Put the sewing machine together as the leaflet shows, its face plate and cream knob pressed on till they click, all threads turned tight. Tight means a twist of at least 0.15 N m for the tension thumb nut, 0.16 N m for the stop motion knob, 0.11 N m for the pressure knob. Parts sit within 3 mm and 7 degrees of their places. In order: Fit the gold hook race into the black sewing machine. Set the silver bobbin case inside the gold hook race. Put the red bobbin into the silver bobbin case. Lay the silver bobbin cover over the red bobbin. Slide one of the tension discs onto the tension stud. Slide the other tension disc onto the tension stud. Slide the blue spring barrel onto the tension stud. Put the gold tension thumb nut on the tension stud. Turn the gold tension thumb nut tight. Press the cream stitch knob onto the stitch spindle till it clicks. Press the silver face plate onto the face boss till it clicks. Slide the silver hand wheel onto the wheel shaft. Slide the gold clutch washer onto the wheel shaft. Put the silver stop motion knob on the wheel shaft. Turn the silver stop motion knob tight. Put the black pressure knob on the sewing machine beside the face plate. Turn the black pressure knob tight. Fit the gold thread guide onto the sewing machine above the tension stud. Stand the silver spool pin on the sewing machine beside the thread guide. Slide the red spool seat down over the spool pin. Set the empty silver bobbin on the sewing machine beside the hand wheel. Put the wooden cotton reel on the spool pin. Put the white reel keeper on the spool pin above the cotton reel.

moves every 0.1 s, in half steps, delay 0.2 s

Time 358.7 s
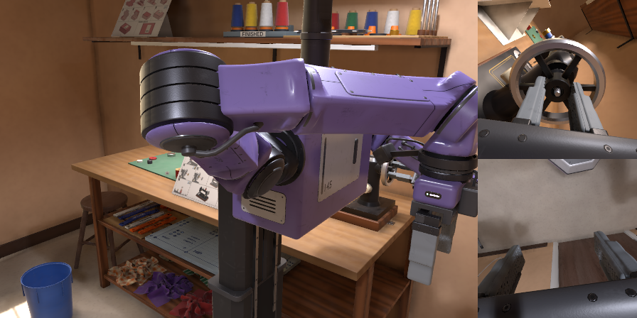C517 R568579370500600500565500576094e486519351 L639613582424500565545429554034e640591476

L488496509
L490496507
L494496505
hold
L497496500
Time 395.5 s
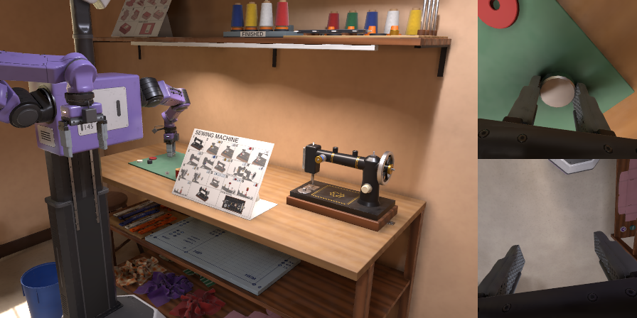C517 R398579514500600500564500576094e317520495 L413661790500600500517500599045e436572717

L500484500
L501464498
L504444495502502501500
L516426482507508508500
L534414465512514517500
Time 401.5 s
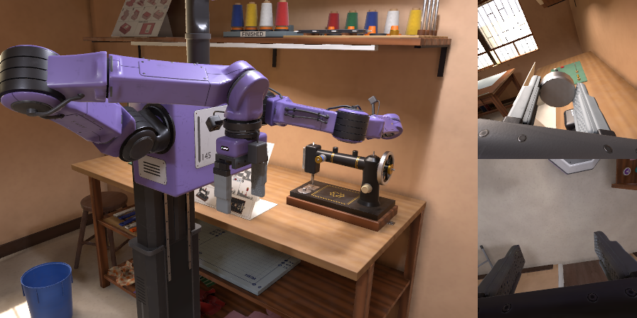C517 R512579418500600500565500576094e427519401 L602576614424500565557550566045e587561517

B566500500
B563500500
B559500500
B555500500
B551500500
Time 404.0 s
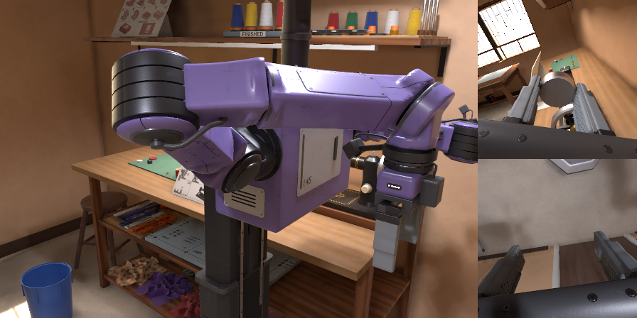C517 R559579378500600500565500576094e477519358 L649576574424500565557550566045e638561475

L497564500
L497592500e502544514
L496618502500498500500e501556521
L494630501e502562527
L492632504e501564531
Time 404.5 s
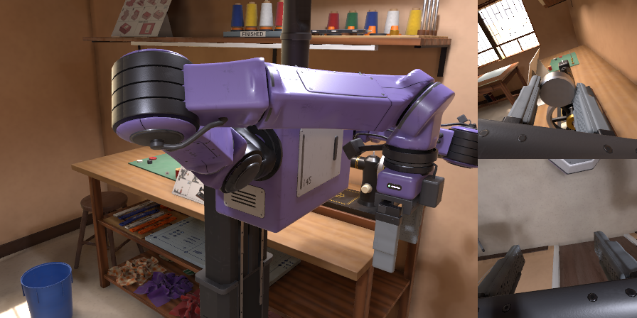C517 R559579378500600500565500576094e477519358 L649588574424500565556550566045e638567476

L488624506
L480598513
L474572518
L474540521
L479520517
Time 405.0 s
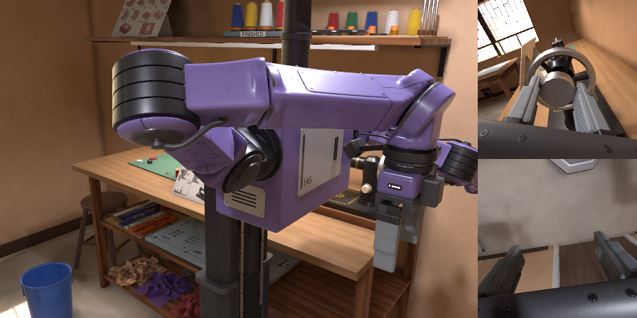C517 R559579378500600500565500576094e477519358 L647610575424500565556550566045e638577482

L487506510
hold
hold
hold
L499498502
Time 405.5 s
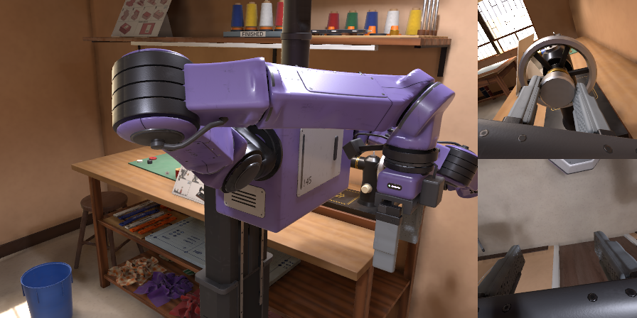C517 R559579378500600500565500576094e477519358 L644613578424500565556550566045e638579482

L498500503499502502500
L495500504
L494500505500502503500
L491500506
L492498507
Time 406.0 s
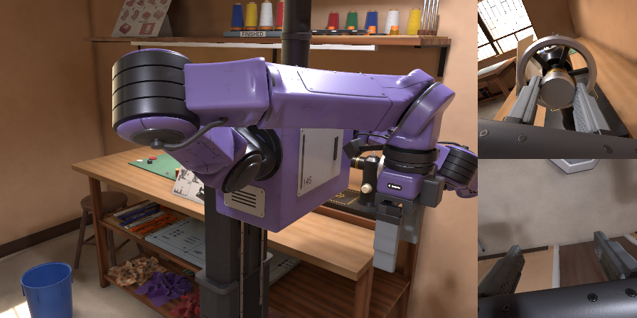C517 R559579378500600500565500576094e477519358 L643613578424500565556550565045e637579482

L492500507
L492500507
L491500506
L491498506
L494498505
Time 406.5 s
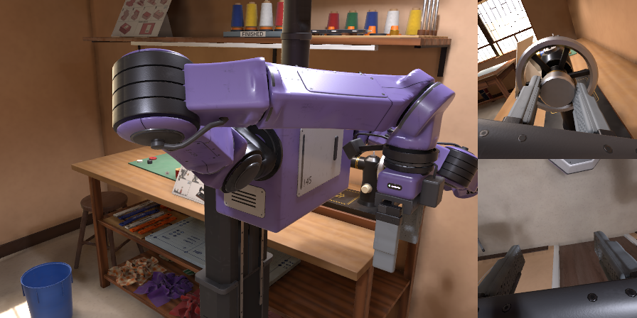C517 R559579378500600500565500576094e477519358 L642613579424499565556550566045e637579482

hold
hold
hold
hold
L495500504483500512500
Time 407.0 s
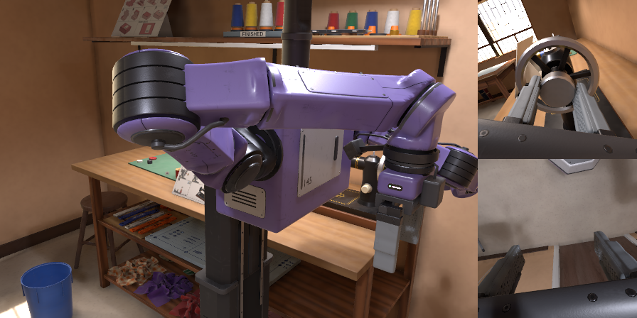C517 R559579378500600500565500576094e477519358 L641613580424499565556550566045e637579482

L494500505467500527500e506488502
L492500504440500550500e510476503
L492500504420500565500e517462508
L492500504405498579500e520452513
L492500504400498585500e524448521
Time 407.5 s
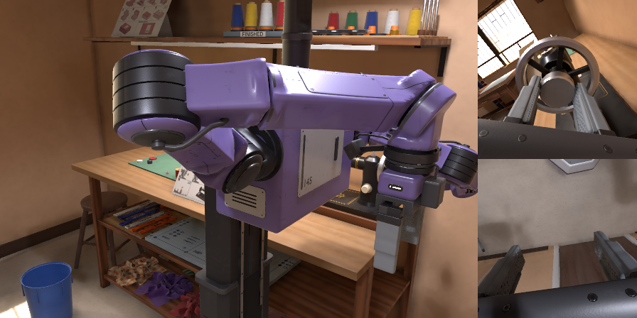C517 R559579377500600500565500576094e477519358 L641613580424500565543575550045e639576483

L492500504396498587500e523444523
L492498504396498587500e524442528
L492498504396498587500e523440533
L492498504400500585500e522444534
L492498504413500575500
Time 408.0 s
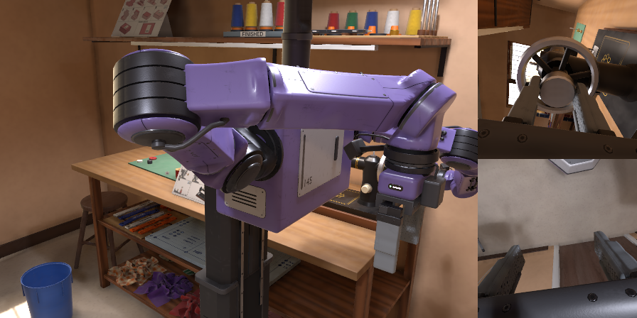C517 R559579378500600500565500576094e477519358 L641613580424500565484597482045e643566487

L492498504430500560500
L492498504453500539500
hold
hold
hold
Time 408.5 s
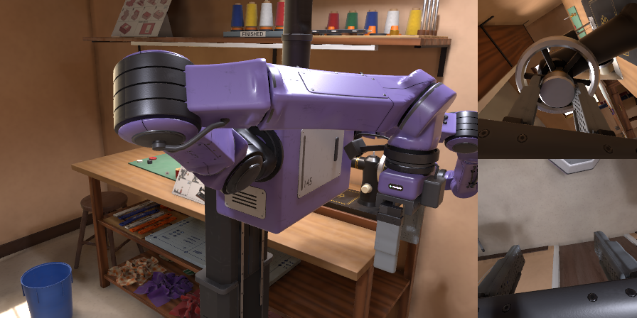C517 R559579378500600500565500576094e477520358 L641613580424500565456574449045e646558492

hold
hold
hold
L493500502500498500510
L493500502504498498509
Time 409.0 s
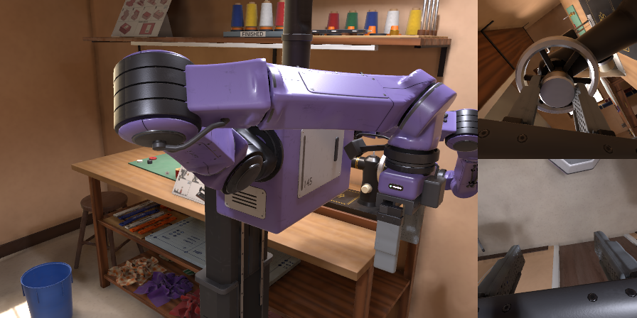C517 R559579378500600500565500576094e477520358 L641613580424500565455573448045e646558492

L496500502517500485500
L502498501536500469500
L503498500564500446500e486540469
L501500498587500428500
L501500498604500413500
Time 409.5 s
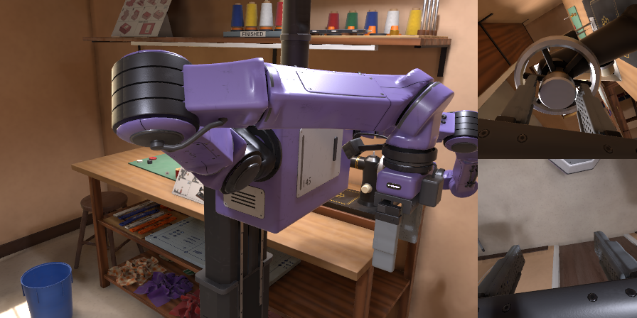C517 R559579378500600500564500576094e478520358 L641613580424500565466585459054e645560491

L500500500610500408500e475564466
L500500500613500405500
L500500500613500405500e472564474
L500500500613500405500
L500500500613500405500e472560484
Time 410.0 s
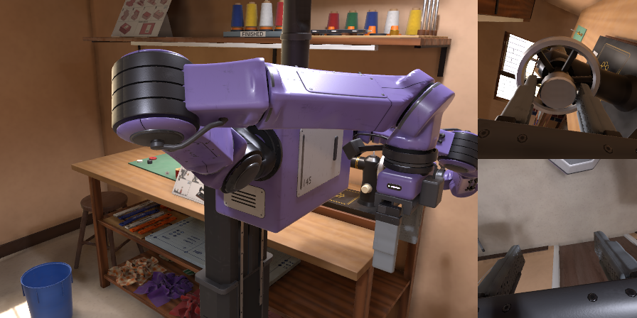C517 R559579378500600500565500576094e477520358 L641613580424500565524593528054e641572484

L500500500614500403500
L500500500614500403500e473554492
L500500500614500403500
L500500500613500405500e474550498
L500500500613500405500
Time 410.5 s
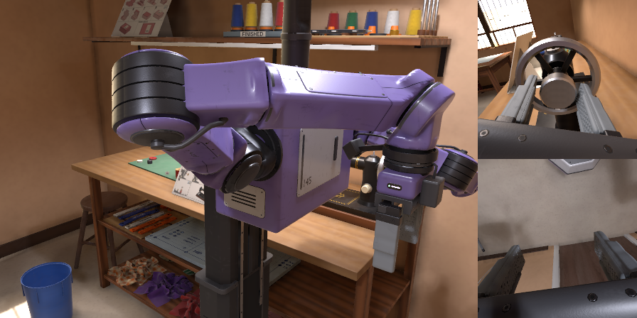C517 R559579378500600500565500576094e477519358 L641613580424500565564519575054e635583482

L502500501614500403500e476544502
L500500500614500403500
L500500500614498403500e480538507
L500500500614498403500
L500500500614498403500e481534508
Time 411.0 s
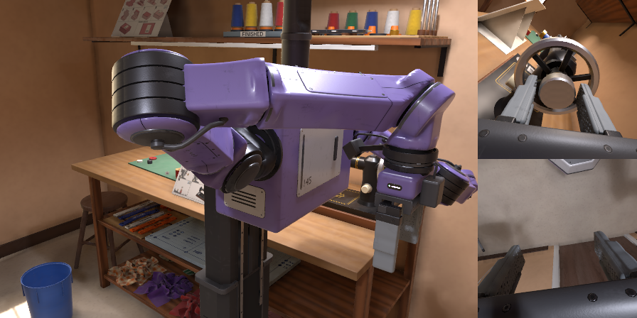C517 R559579378500600500565500576094e477519358 L641613580424500565545428552054e631591482

L500500500614500403500
L500500500613500405500e481528508
L499498502613500405500
L499498502614500403500e486524509
L500500500614500403500
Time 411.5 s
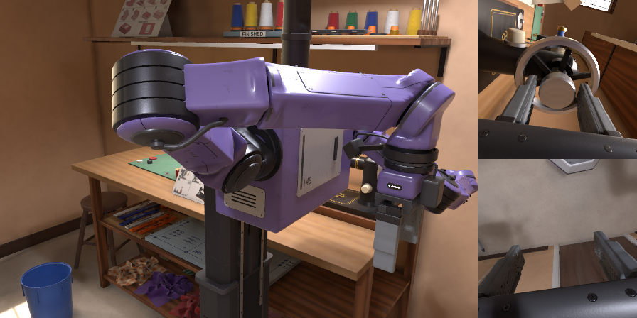C517 R559579378500600500565500576094e477519358 L641613580424500565485403482054e627597483

L500500500614500403500e486522509
L500500500614500403500
L500500500614500403500e487520510
L500500500614500403500
L500500500610500405500e490518507
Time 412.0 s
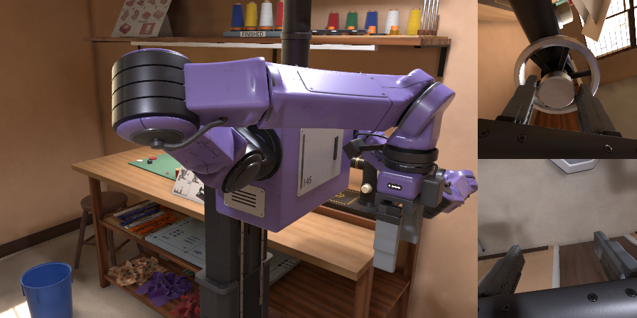C517 R559579378500600500565500576094e477519358 L641613580424500565438467428054e625600485

L500500500596500417500
L500500500578500434500
L500500500550498458500
L500500500527500478460
L500500500509500492460
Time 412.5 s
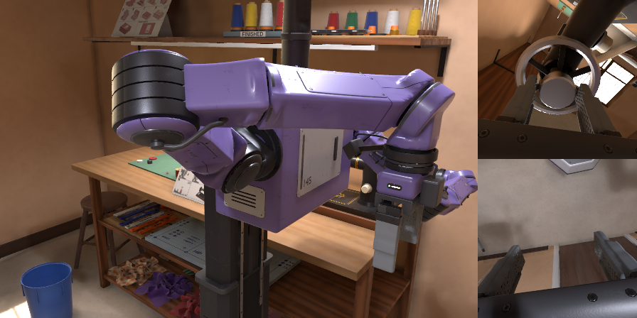C517 R559579378500600500565500576094e477519358 L641613580424500565443548433051e624602486

L500500500504500498460
L500500500500500500490
L500500500498500503490e495506504
L500500500483500515490e496504502
L500500500464500531500
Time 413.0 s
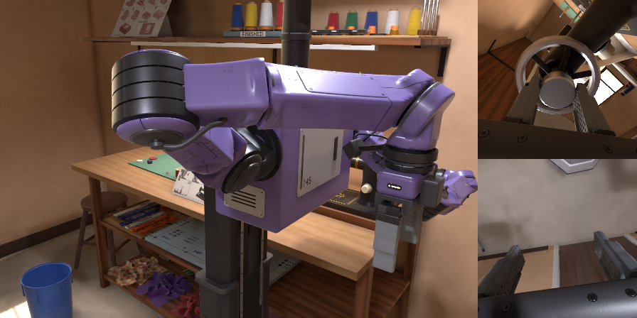C517 R559579378500600500565500576094e477519358 L641613580424500565444550434045e624602486

L500500500436500554500e502494497
L500500500413500575500
L500500500396500587500e506490495
L500500500390500592500
L500500500387500595500e508488493
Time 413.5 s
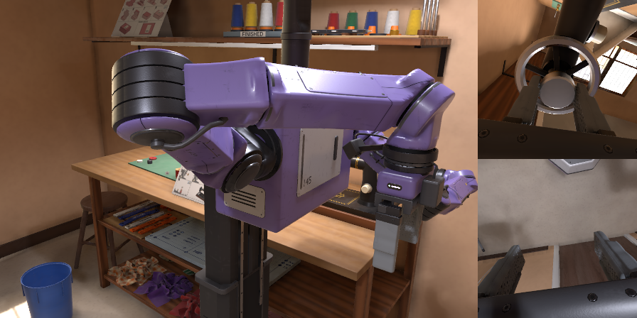C517 R559579378500600500565500576094e477519358 L641613580424500565435498424045e624601485

L500500500387500595500
L498500499386500597500e509484492
L498500499385500596500
L498500499385500596500e512480491
L498500499385500596500
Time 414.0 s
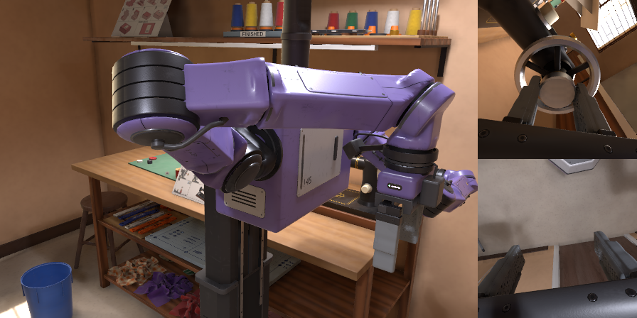C517 R559579378500600500565500576094e477519358 L641613580424500565471411466045e627598484

L498500499385500596500e513478492
L498498499385500596500
L498498499385500596500e516472492
L498498499386500594500
L498498499387500595500e519466495
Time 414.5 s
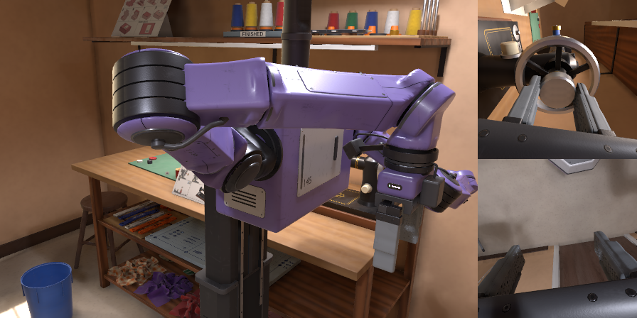C517 R559579378500600500565500576094e477519358 L641613580424500565528410532045e629594483

L498498499387500595500
L498498499386500597500e522462497
L498498499386500597500
L498498499386500597500e522462501
L497498500386500597500
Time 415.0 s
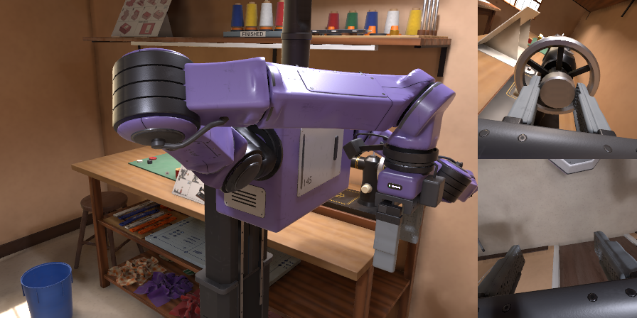C517 R559579378500600500565500576094e477519358 L641613580424500565565497576045e634586482

L497498500386500597500
L499498502386500597500e526448509
L499498502386500597500
L499498502386500597500e525446514
L499498502386500597500
